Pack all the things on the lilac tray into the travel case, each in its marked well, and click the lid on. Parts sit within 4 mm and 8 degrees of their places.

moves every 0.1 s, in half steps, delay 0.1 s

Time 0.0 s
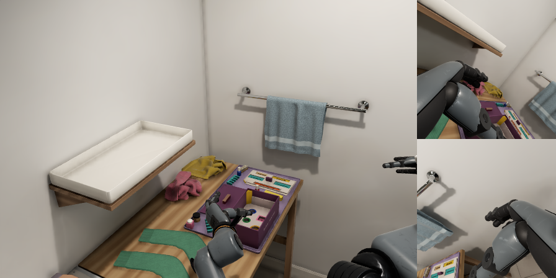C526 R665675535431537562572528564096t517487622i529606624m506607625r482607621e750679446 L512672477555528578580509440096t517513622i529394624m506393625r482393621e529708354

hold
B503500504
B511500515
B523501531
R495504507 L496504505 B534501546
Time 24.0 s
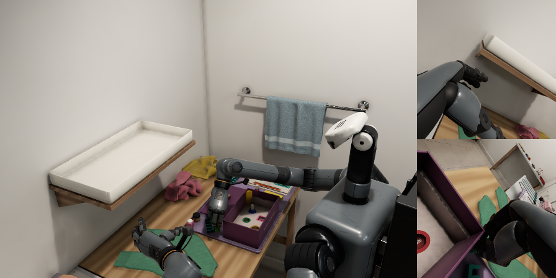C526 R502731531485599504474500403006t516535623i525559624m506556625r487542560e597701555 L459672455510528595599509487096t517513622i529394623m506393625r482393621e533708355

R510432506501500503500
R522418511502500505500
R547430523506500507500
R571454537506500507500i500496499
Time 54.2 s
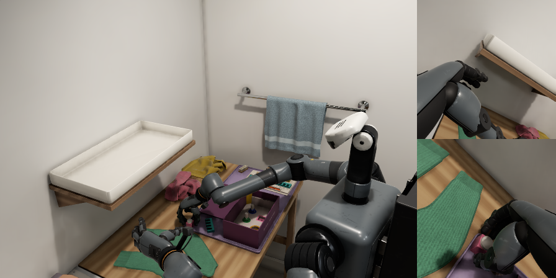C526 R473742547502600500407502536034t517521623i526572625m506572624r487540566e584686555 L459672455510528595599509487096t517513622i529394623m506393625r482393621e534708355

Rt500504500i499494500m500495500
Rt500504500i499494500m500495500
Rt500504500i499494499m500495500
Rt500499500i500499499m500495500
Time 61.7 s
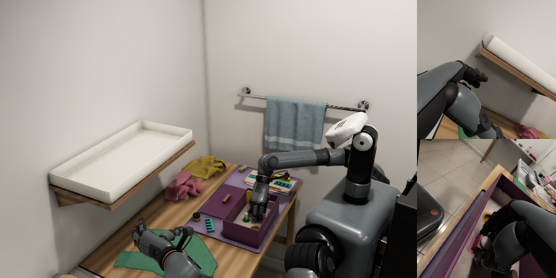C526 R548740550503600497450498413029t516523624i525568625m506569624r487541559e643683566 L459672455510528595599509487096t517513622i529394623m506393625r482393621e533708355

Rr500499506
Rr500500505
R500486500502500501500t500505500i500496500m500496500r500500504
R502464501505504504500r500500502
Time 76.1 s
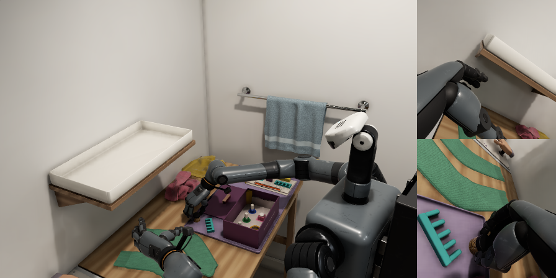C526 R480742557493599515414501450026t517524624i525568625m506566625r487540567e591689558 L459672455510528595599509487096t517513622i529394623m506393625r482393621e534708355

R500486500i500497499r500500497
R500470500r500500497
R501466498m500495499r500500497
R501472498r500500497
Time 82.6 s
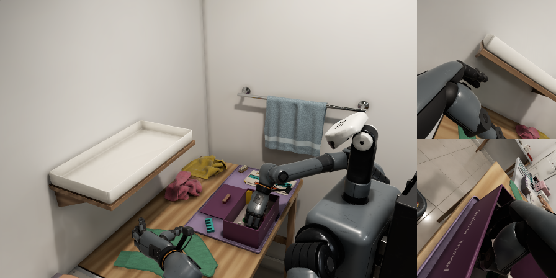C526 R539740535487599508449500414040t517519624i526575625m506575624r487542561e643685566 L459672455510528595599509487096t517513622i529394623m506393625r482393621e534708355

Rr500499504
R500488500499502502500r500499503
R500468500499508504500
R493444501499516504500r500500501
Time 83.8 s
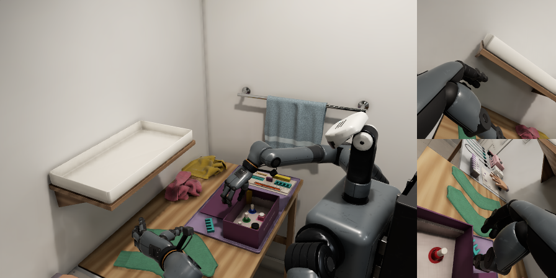C526 R516712541483598508416490446040t517518624i526575625m506576624r487540567e631680569 L459672455510528595599509487096t517513622i529394623m506393625r482393621e534708355

R412536521494532500500
R424554517493532495500e434528487
R440566515491530490500e443522486
R457572511491528486500e453526483
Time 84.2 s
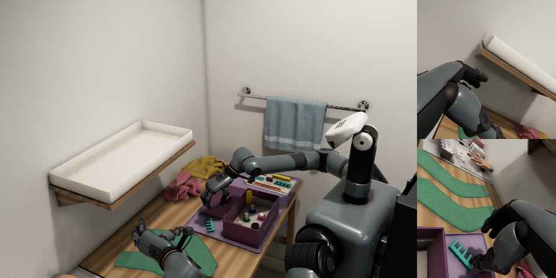C526 R498721545488599505406490468040t517518624i526575625m506576624r487540567e615686567 L459672455510528595599509487096t517513622i529394623m506393625r482393621e534708355

R474574507491526484500e462528483
R485564505493520486500
R495546502496514490500
R499526502499510493500
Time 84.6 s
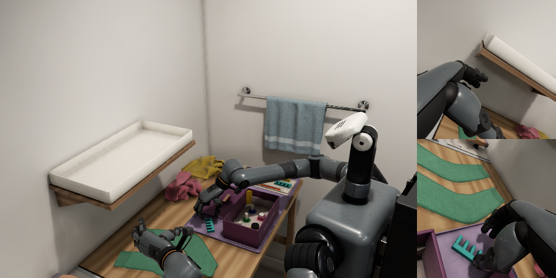C526 R493735546500600500401500486040t517518624i526575625m506576624r487540567e606691563 L459672455510528595599509487096t517513622i529394623m506393625r482393621e533708355

R500512500
hold
hold
hold
R502516501
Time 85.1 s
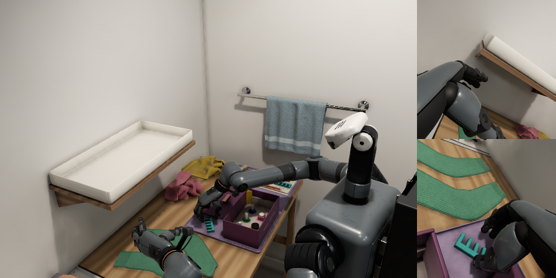C526 R493738546502600500401502489040t517518624i526575625m506576624r487540567e604692562 L459672455510528595599509487096t517513622i529394623m506393625r482393621e533708355

R502532501
R502536501
R500528500
R500516500
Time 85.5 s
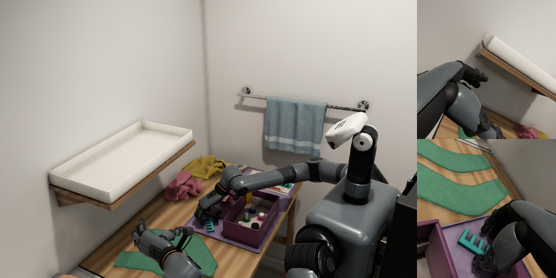C526 R493743546502600500401502489040t517518624i526575625m506576624r487540567e605695562 L459672455510528595599509487096t517513622i529394623m506393625r482393621e533708355

hold
hold
Rt500503500i500497500m500498500
Rt500506500i500495500m500495500
Ri500495500
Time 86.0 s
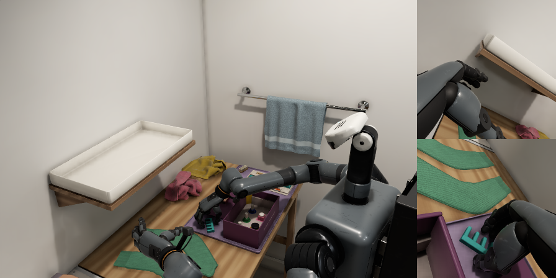C526 R493745546502600500401502489038t517519624i526574625m506575624r487540567e605695561 L459672455510528595599509487096t517513622i529394623m506393625r482393621e533708355

Rt500505500i500495500m500495500
Rt500504500i500495500m500495500
Rt500504500i500495500m500495500
Rt500500499i499495500m500495500
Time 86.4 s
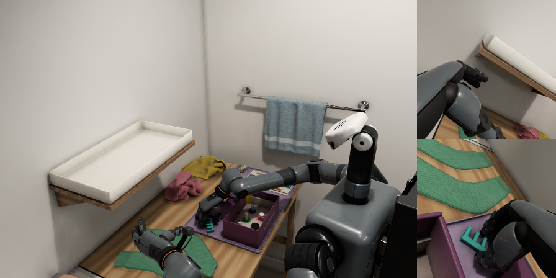C526 R493745546502600500401502489027t517525624i525568625m506569625r487540567e605695561 L459672455510528595599509487096t517513622i529394623m506393625r482393621e533708355

Rt500502499i500499499m500500499
R500498500t501506498i500499499m500500499r500500497
R500484500t501507499
R500470500i500498500m500499500r500500497
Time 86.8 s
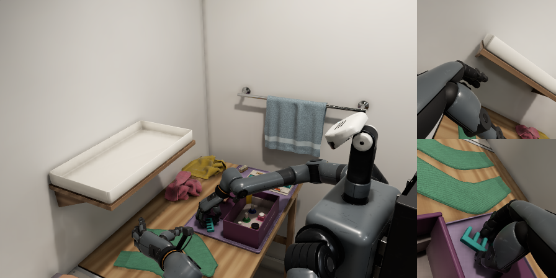C526 R493744546502600500401502489025t517526623i525567624m506568624r487540566e605695561 L459672455510528595599509487096t517513622i529394623m506393625r482393621e533708355

R500466500t500504500m500498500r500500497
R500472500500498500500t500503500
R500484500i500497499r500501498
Rt500504499i500497499m500498499r500501498
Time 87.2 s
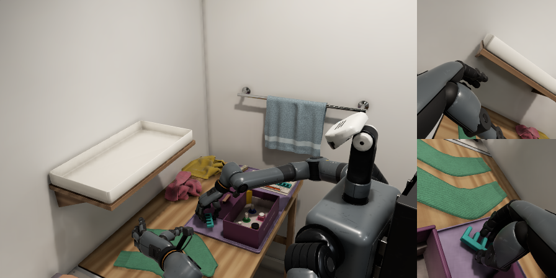C526 R493738546502600500401502488024t517527624i525567625m506568624r487540562e605693562 L459672455510528595599509487096t517513622i529394623m506393625r482393621e533708355

hold
hold
R502476501500496500500
R509450506500492500500
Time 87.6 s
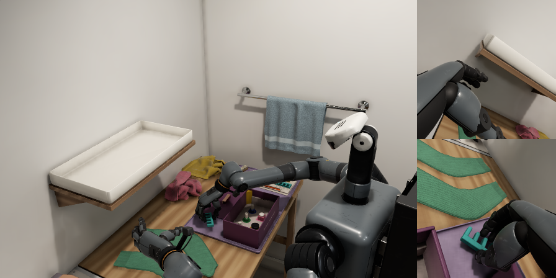C526 R493738546502600500401502487023t516527623i525566624m506567624r487541560e605693562 L459672455510528595599509487096t517513622i529394623m506393625r482393621e533708355

R524432516500486500500
R543424526500482500500
R562430538500480500500
R577444546500480500500e563460521
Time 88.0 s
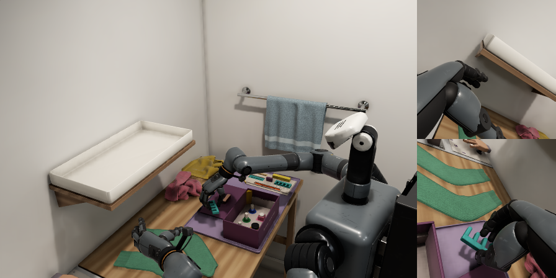C526 R500722551501600500403501477023t516527623i525566624m506567624r487541560e609686566 L459672455510528595599509487096t517513622i529394623m506393625r482393621e533708355

R583460550501478498500
R586470554501478498500
R590482555499478497500
R592490556499478497500
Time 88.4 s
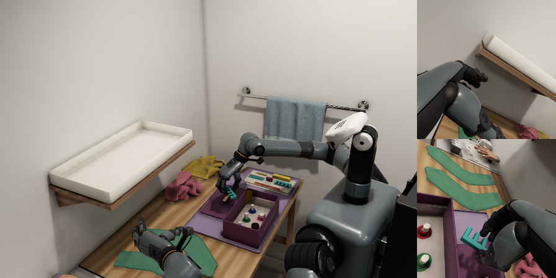C526 R518714562501600501408502461023t516527623i525566624m506567624r487541560e624679569 L459672455510528595599509486096t517513622i529394623m506393625r482393621e533708355

R592498556499478497500
R594506557499480497500
R592516556501480498500
R590524555501478498500e552484488
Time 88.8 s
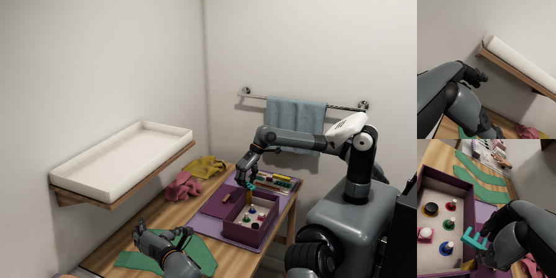C526 R538714573502600501415502447023t516527623i525566624m506567624r487541560e639676568 L459672455510528595599509486096t517513622i529394623m506393625r482393621e533708355

R588532555499478497500e546486488
R585542551499480497500
R578554546501480498500
R569566543501480498500
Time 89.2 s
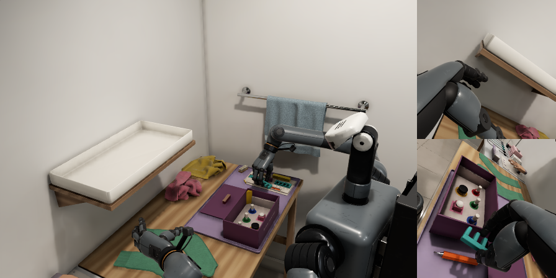C526 R557721585502600501425502434023t516527623i525566624m506567624r487541560e650674565 L459672455510528595599509487096t517513622i529394623m506393625r482393621e533708355

R553576534501480498500
R538580524501480498500
R523568513501484498500
R510550506501490498500
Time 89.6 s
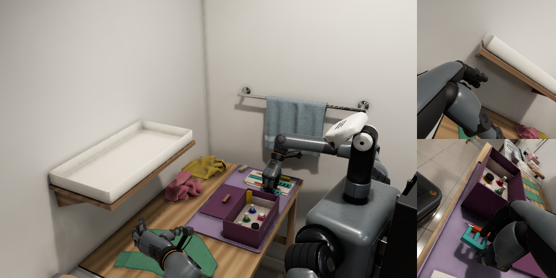C526 R568738591503600501436502424023t516527623i525566624m506567624r487541560e653678564 L459672455510528595599509487096t517513622i529394623m506393625r482393621e533708355

R502532501
R498518499t501503500i500498500m500499500
R500510500t500501500i500499500
Rt500499500i500501500m500501500
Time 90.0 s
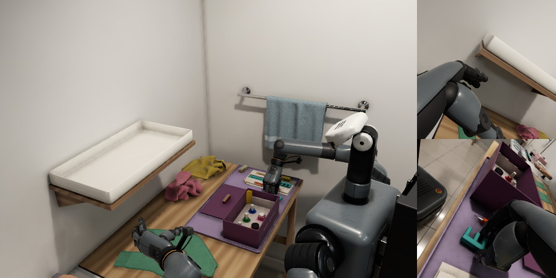C526 R569744591503600501438503422023t517527623i525566624m506567624r487541560e651682564 L459672455510528595599509487096t517513622i529394623m506393625r482393621e533708355

Rt500499500i500502500m500502500
Rt500498500i500503500m500503500
Rt500497500i500503500m500503500
Rt500494500i501506500m500506500r500500501
Rt500494500i501506500r500499503
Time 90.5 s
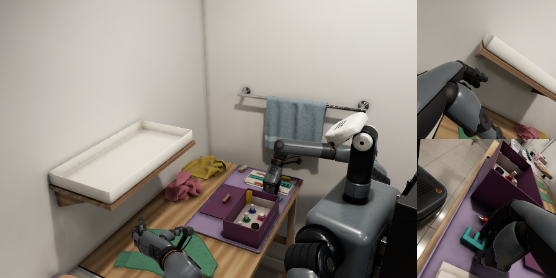C526 R569744591503600501438503422028t516525623i526569625m506570624r487541560e651682564 L459672455510528595599509487096t517513622i529394623m506393625r482393621e533708355

Rt500495500r500499505
hold
Rr500500503
Rr500500502
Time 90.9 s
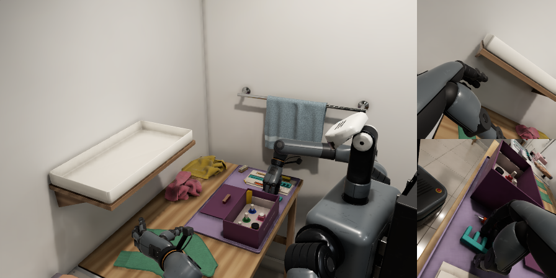C526 R569744591503600501438503422039t516519623i526575625m506575624r487540565e651682564 L459672455510528595599509487096t517513622i529394623m506393625r482393621e533708355

hold
hold
R500484500500504500500
R500470500500508500500e508478501
R500474500500518500500
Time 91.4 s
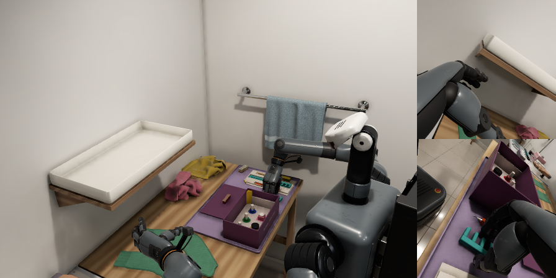C526 R569742591503600501436503423040t516519623i526575625m506575624r487540567e652682564 L459672455510528595599509487096t517513622i529394623m506393625r482393621e533708355

R501484498500530500500i500501500
R501490498499536502500
R500490500499536502500
R500490500500536500500
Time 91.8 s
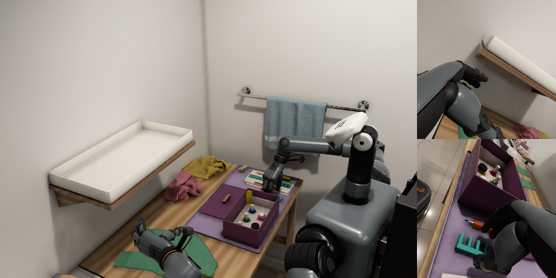C526 R569738591503600501421503439040t516519623i526576625m506575624r487540567e657676562 L459672455510528595599509487096t517513622i529394623m506393625r482393621e533708355

R500488500502536501500
R500488500501536503500
R502490501499536502500
R502490501500536500500
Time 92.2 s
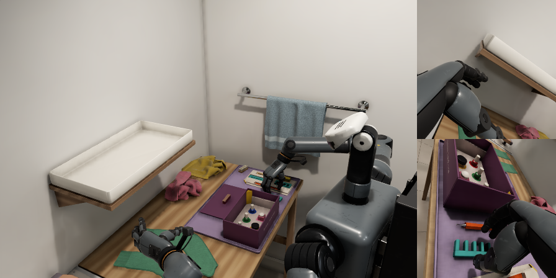C526 R569736591503600501407503463040t516519623i526576625m506575624r487540567e663670560 L459672455510528595599509487096t517513622i529394623m506393625r482393621e533708355

R500490500500536500500
R500490500502538501500
R500490500501538503500
R500490500499536502500
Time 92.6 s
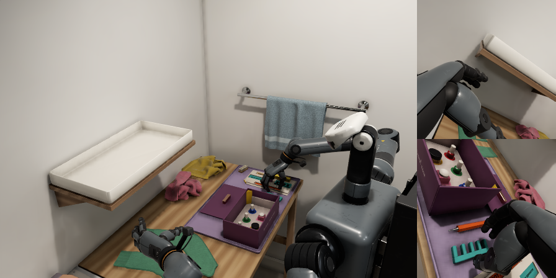C526 R569734592503600501400503491040t516519623i526576625m506575624r487540567e667662557 L459672455510528595599509487096t517513622i529394623m506393625r482393621e533708355

R500490500500536500500
R500490500500536500500
R500490500499536502500
R500490500501536503500
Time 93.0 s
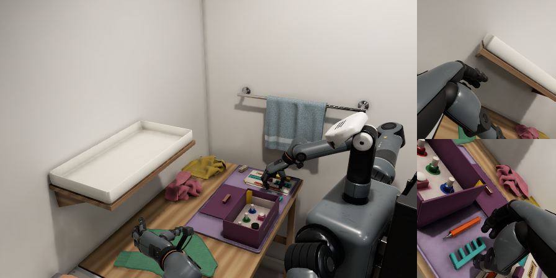C526 R569732592503600501402503518040t516519623i526576625m506575624r487540567e669655554 L459672455510528595599509487096t517513622i529394623m506393625r482393621e533708355

R500490500502538501500
R500490500500538500500
R500490500500538500500
R500490500499536502500
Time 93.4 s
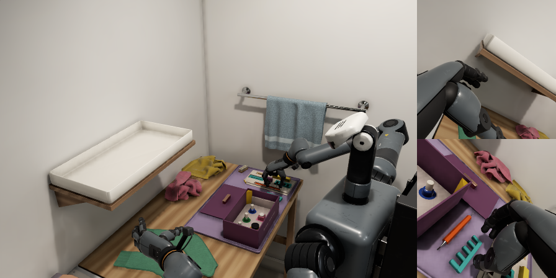C526 R569729592503600501411502545040t516519623i526576625m506575624r487540567e669651552 L459672455510528595599509487096t517513622i529394623m506393625r482393621e533708355

R500490500499536502500
R500488500500538500500
R500490500500538500500
R498492499500536500500
